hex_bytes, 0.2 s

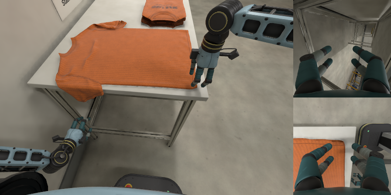R 197 379 364, 1 100 0, -9 0 -100, 46, tips 19 -31 131, 19 31 131, -19 31 131, -19 -31 131. L -310 638 285, 8 49 87, 5 -87 49, 50, tips 19 33 131, 19 -33 131, -19 -33 131, -19 33 131. Base. Head 6 54. Camera 1241, 0 81 58, 100 0 0

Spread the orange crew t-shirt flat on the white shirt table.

7DE7FB81080080080096B8008008008008008008008008008008008007FB8118376718008008DB800800800800800800800800800800800800800800800800800
